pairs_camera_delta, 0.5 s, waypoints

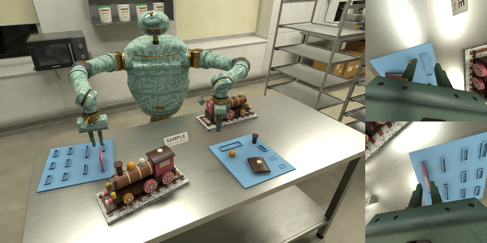R -359 90 989, 1 86 52, -96 14 -22, 20. L 164 21 1079, 1 86 52, 10 -52 85, 45. Base. Camera 719, -1 -85 -52

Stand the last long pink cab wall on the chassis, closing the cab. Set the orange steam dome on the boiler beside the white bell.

R: position x=+2 y=+31 z=+19 | L: position x=+59 y=+82 z=-7 rotation rx=+0.0 ry=+0.0 rz=-0.1 | base forward=+0 left=+0 turn_left=+0.0
